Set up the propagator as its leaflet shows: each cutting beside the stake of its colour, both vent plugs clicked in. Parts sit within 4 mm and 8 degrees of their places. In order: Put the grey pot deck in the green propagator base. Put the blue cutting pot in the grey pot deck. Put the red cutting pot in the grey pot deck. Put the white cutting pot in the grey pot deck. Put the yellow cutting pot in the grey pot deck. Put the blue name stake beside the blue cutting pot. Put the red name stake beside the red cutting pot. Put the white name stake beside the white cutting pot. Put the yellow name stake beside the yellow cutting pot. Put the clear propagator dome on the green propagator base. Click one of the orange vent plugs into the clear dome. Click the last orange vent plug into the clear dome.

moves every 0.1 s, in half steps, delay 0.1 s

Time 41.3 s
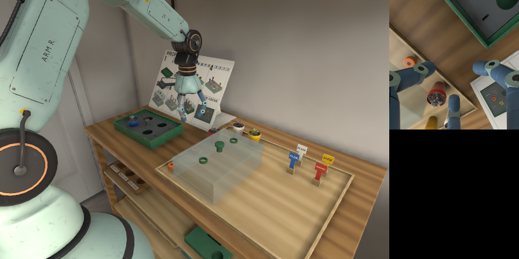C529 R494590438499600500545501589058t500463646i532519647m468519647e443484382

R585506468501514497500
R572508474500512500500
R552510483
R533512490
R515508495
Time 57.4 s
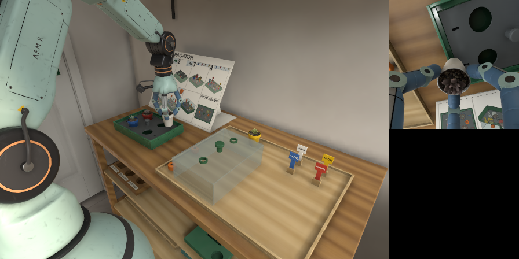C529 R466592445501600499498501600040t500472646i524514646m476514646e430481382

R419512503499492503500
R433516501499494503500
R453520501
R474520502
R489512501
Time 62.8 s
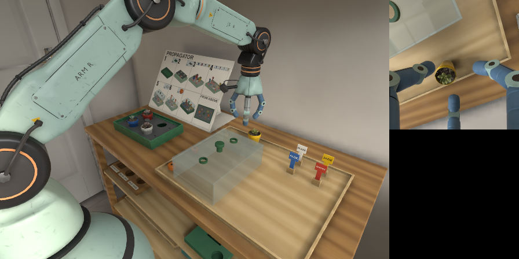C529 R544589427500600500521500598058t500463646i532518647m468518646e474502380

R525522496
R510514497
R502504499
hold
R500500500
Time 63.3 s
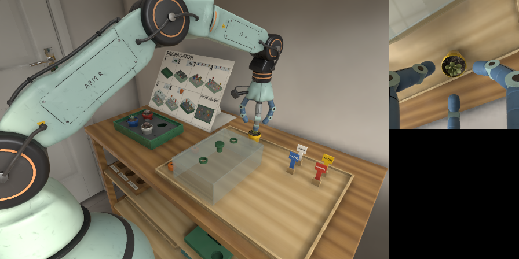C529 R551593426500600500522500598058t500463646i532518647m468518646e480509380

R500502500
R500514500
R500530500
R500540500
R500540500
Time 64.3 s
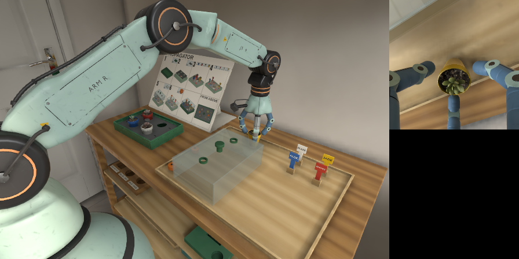C529 R551604426500600500522500598058t500463646i532518647m468518646e482513382

hold
Rt500504500i495498500m504498500
hold
Rt500504500i496498500
Rt500504500i496497500m504498500
Rt500504500i496497500m504498500
Rt500504500i496497500m504498500
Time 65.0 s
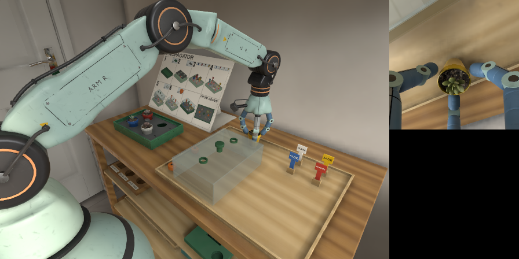C529 R551604426500600500522500598048t500468646i527516647m472516646e482513382

Rt500504500i495497500m504498500
Rt500499500i499500500m501500500
Rt500503499i494497498m505497498
Rt500507497i490494495m510494496
Rt500510497i487493494m513493495
hold
R500496500
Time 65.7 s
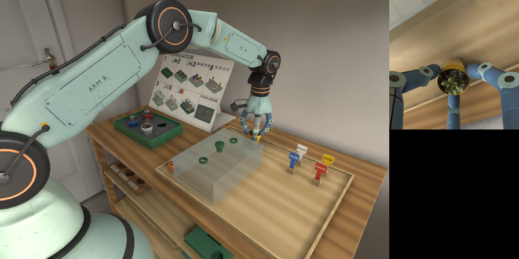C529 R551604426500600500522500598040t500471646i524513646m476514646e482513382

R500490500
R500482500
R500478500
R500478500
R500480500
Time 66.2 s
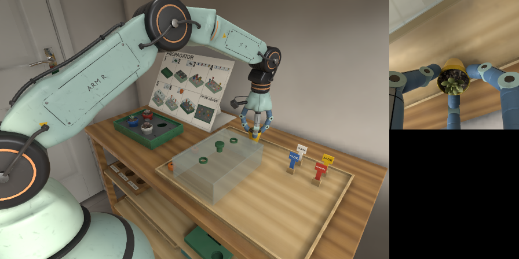C529 R551600426500600500522500598040t500471646i524513646m476514646e481511381

R500486500
hold
hold
hold
R485484505
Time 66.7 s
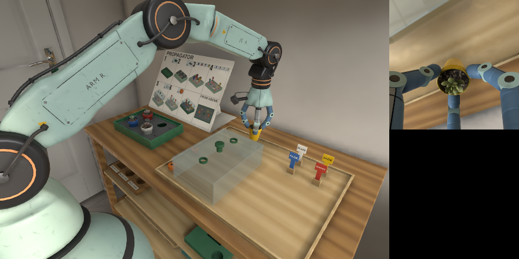C529 R551598426500600500522500598040t500471646i524513646m476514646e481510381

R464470514
R438470525
R418478533
R405486535
R405492535
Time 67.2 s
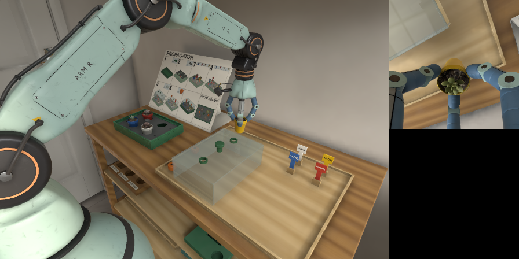C529 R533591433500600500522500598040t500471646i524513646m476514646e468499383

R404496536498500501500
R404498536
R404498536
R402498537498500501500
R402500537
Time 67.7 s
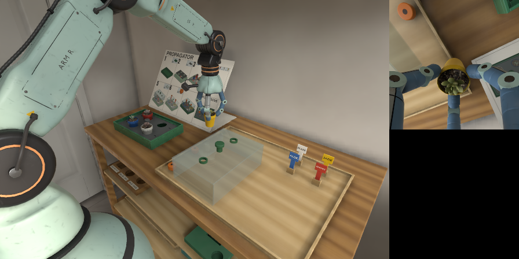C529 R506591443501600499522501598040t500471646i524513646m476514646e452491386

R404500536
R404500536
R406502537499500503500t500509497i489493496
R403504538
R408508536498500501500
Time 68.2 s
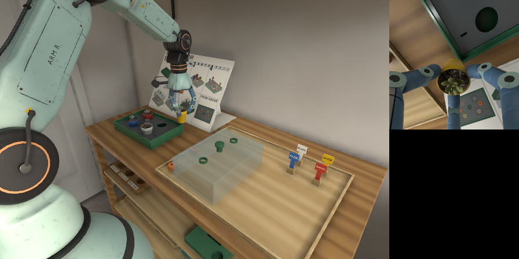C529 R479591453500600498522502598040t500471646i524513646m476514646e438489389

R417512531
R430516525
R453522517
R476522510
R489514505
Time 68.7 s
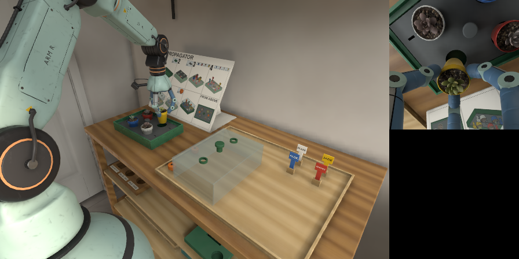C529 R463596459500600498522502597040t500471646i524513646m476514646e431490392

hold
hold
hold
R501504497503500501500
R501508497504500500500
R501514497
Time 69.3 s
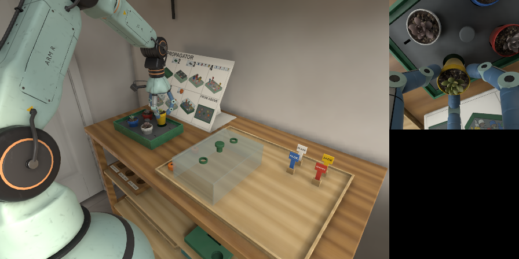C529 R462598460500600499522501597040t500471646i524513646m476514646e431490392

R499518498
R500524500
R500526500
R500520500
R500514500
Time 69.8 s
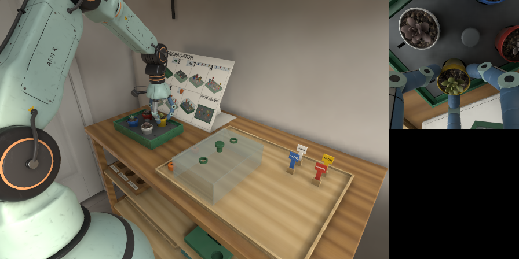C529 R462603459500600500522500598040t500471646i524513646m476514646e432493394

R500508500
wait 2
Rt500505499i494497498m506496498
Rt500499500i499500500m501500500
Rt500498500i502501500m498501500
Rt500496500i504502500m496502500
Rt500491500i509506500m491505500
hold
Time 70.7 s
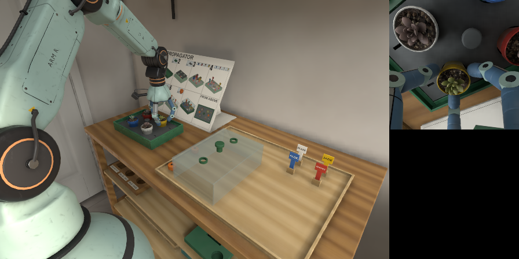C529 R462605459500600500522500598046t500468646i527515647m473515646e432493395

hold
hold
hold
hold
R500476500t500506500i494497500m505497500
R504452498t500512500i489494500m510494500
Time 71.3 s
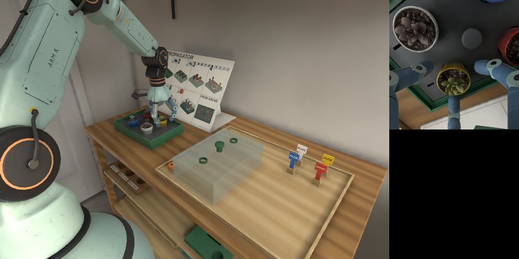C529 R462605459500600500522500598062t500461646i534520647m466519646e432493395

R520438487500502500500t500512500i489494500m510494500
R540438473500504500500t500512500i489494500m510494500
R562454459500508500500m507496500
R579474448500510500500t500503499i495497498m505497498
R584488444498510501500t500504500i496497500m504498500
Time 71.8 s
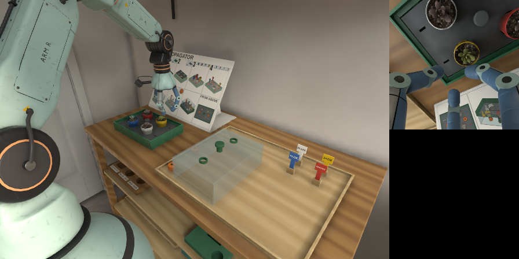C529 R473590452500600500526500596030t500478646i520512647m479512647e435485386

R585492443498512501500t500502500i497498499m502499500
R585496443499514498500t500505498i494496497m506497498
R584500444499514498500t500501500i498499500m501499500
R586500445499514498500t500504499i495497498m505497498
R585500446500514500500t500499501i501501501m499500501
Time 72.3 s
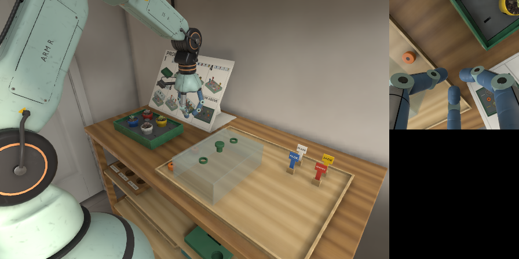C529 R494589438499600500537500593019t500482645i514508645m484509645e444484381

R584500444500514500500t500503499i496498498m505497498
R584500444499516498500t500499501i501501501m500500501
R584500444499516498500t500499501i503502502m498501502
R586500445499514498500m497502502
R585502446499514498500
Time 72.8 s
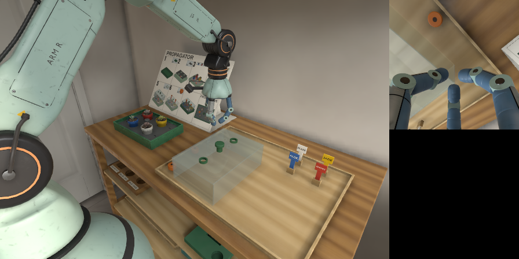C529 R518588422499600500550500587018t500482646i514508645m486508646e456486376

R584500444499514498500
R585500443499514498500
R586500445500514500500
R585502446500514500500
R585502443499514498500
